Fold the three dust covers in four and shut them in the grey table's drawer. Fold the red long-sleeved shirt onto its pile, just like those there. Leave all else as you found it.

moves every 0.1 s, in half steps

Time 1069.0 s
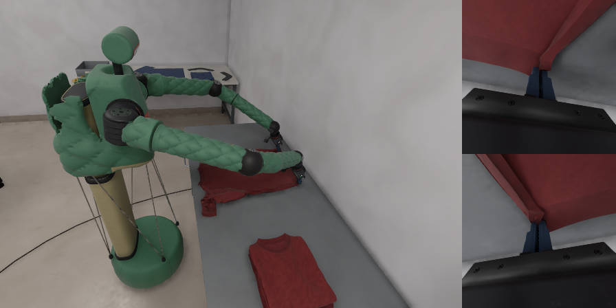C536 R625751528533594508478500598003e524647440 L605751616534594508478500597003e475648651

R496494499
hold
hold
R499498499
R499504499499500504500 L497502500500500506500
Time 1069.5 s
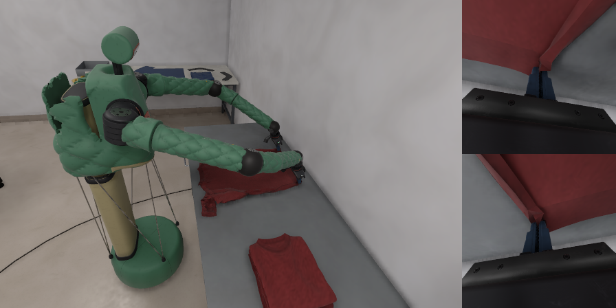C536 R625751527533594508478500598003e524646440 L605751616534594508478500597003e475648651

R500508497498500509511 L496508502499500510511
R501506490498500509500 L496508507498500509500
R502502483499500504527 L494502516497500503527
R502496477 L493496520500500500500
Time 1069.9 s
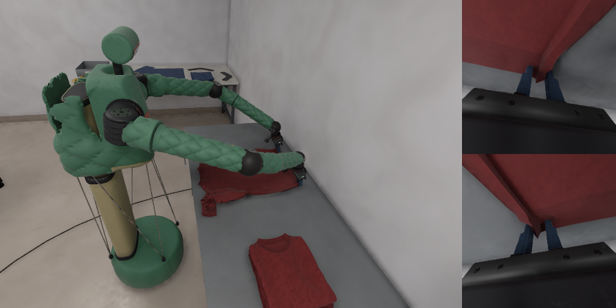C536 R625753526529596507478500598032e524648441 L605753618529596506478500597033e476649650

R500494482 L491494519
R499494486 L492494512
R500492492 L495492506
R496476496e501502520 L494474500
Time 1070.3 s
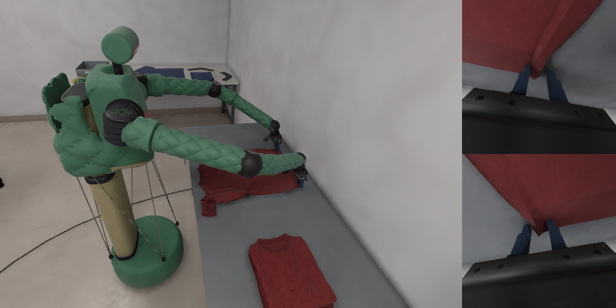C536 R626753523529596507478500598032e523648439 L604753621529595506478500597032e474649652

R491454495e502486507 L492452500
R484428491e502472491 L480428501e500470508
R474414484e502468477 L468414503e493462520
R458420475499500501500e498468466 L448418502500500503500e482464532
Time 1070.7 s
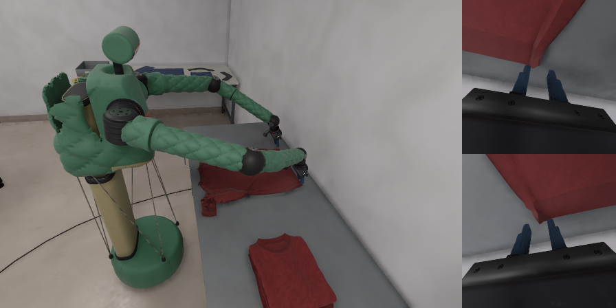C536 R623741521529595507478500598032e524639432 L600741621529595507478500598032e471640658

R441438466499500504503e495474455 L428438503499500504503e471474538
R427458456499500507500e490480445 L410458505499500507500e462482546
R418468454499500507505e484484440 L400468507498500509505e456486549
R409478448499500507500e482490439 L394476505498500509500e455488548
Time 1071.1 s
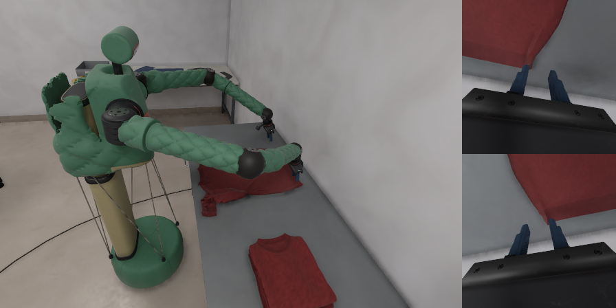C536 R609731513526596506478500598037e520631417 L583731622526596506478500598037e461633671

R411476450499500507500e481488440 L396476506498500509500e452488545
R411476447498500509500e478488440 L393478506498500509500e450490544
R408476447498500509504e474488442 L391476508498500509504e451490542
R409476448498500509500e477488445 L391476505499500507500e450490538
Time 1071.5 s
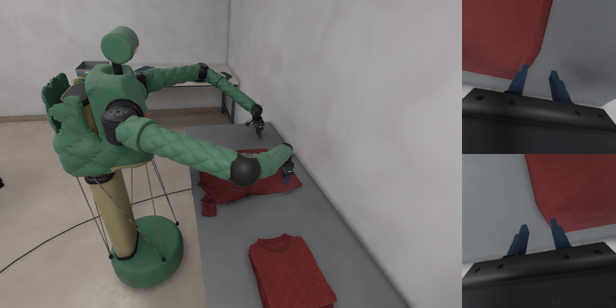C536 R591727503522597505478500598041e514626401 L562726623521598505478500598041e448628683

R409476448498500509500 L393474506499500507500e446488540
R411478450499500507500 L394476505498500509500e445494537
R412476448499500507504e489496474 L396476506498500509504e445494534
R408478447498500509500e466498442 L393478506498500509500e442494534
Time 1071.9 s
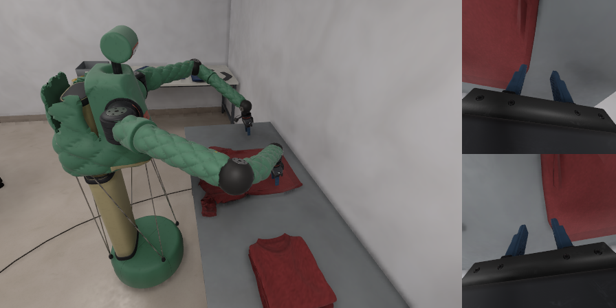C536 R573722493517598504478500598045e507622387 L541721624517598504478500598045e434625692

R408478447499500507500e463502443 L393476506498500509500e444492533
R409476446499500507500e460498443 L391476505498500509500e439494532
R411474450499500507503e462494450 L393476503499500507503e442496529
R409482451498500509500e462498453 L394486502499500507500e446498524
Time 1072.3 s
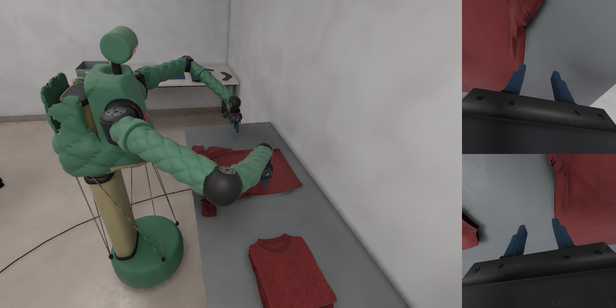C536 R555717483513599503478500598048e497620373 L519717625512599503478500598048e419622700

R407488454498500509500e462500455 L395494497498500509500e447502523
R404494457499500507500e462500458 L392502492498500509500e449508521
R403502462499500507500 L390510488499500507500e449510518
R403508464497500506500 L393512488499500507500e451510515
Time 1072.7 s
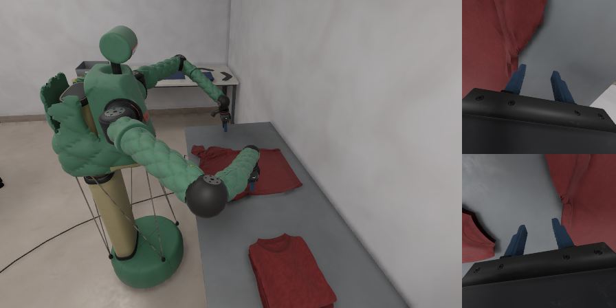C536 R536716474509600502478500598048e487620362 L498717624508600502478500598048e405623705

R402512466497500506500 L394512486e450510514
R402512466497500506500 L396512485497500506500e452510511
R399512466499500507500 L390514485499500507500
R402512469 L394514486499500507500
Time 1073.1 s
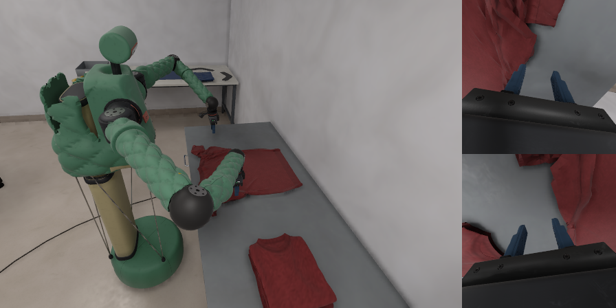C536 R518719468506600501478500598048e478622353 L479720622504600501478500598048e392625709

R403510467499500504500 L397512486497500506500
R402512466497500506500e460510470 L414510488499500504500
R403512467499500507500e457510470 L436508491499500504500
R422508473e463506475 L467504495
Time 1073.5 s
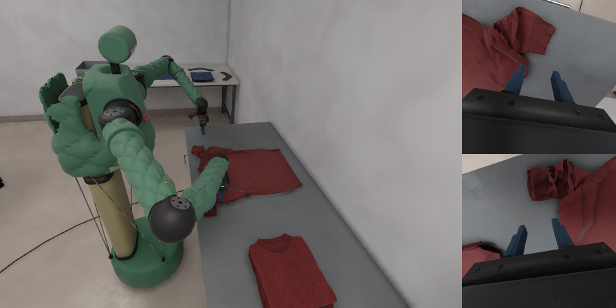C536 R496722461502600500478500598048e467625345 L459722619501600500478500598048e381627710

R442506478
R468502488499500501500
L500498500
hold
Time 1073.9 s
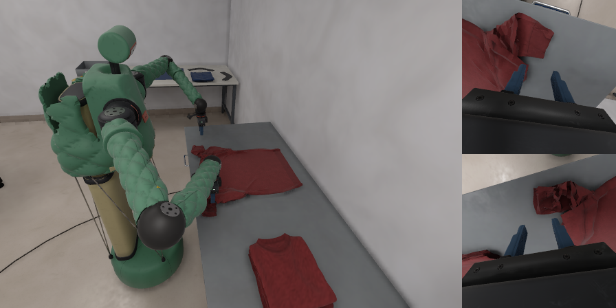C536 R488723458501600500478500598048e463626342 L457723619500600500478500598048e380627710

hold
R494514500500498500500 L493512499500502500500
R492532500500494500500 L487532499500506500500
R487554499500492500500 L481556497500510500500
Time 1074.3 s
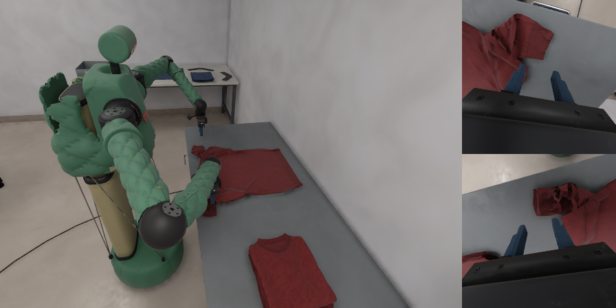C536 R488726458500600500476500597048e463627343 L456726619500600500480500598048e381628710

R486568501500490500500 L479570497501512499500e521520497
R483580501500488500500e532524524 L476578497500512500500e525524496
R483578501500488500500e534522525 L479576497500512500500e525526496
R486562501500490500500 L481562497500510500500e521520497
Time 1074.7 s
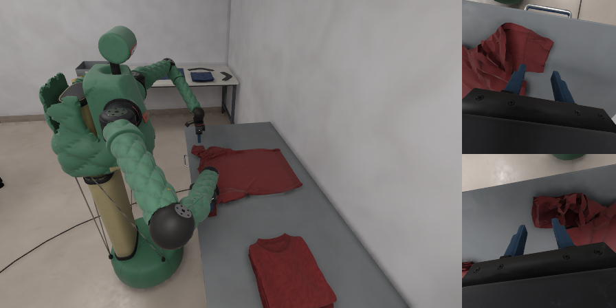C536 R485741458500600500469500595048e468632346 L453741618500600500488500599048e384633710

R487548499500492500500e513530512 L483550498501508499500e522516496
R490542499e503538505 L490542499
R496542499e508534509 L496542499500502500500
R499536499e513520512 L499534499
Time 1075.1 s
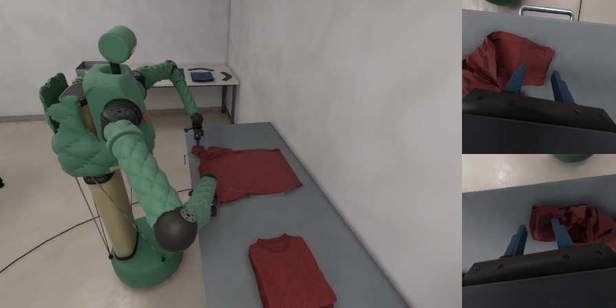C536 R484751458500600500466500594048e470638348 L451751618500600500492500600048e387636709

R500526500e513514512 L499526499
R500512500e509508508 L499512499
R499504499e507504507
Re509504508
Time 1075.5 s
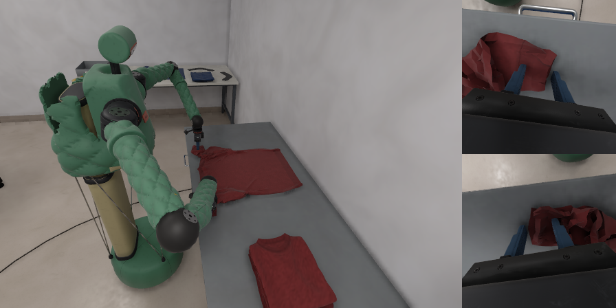C536 R484754459500600500465500594048e470639349 L451754618500600500492500600048e389637708

L499502501
hold
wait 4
R499504501499500499493 L499502499501500499493
R496504504499500499490 L500502494501500499486
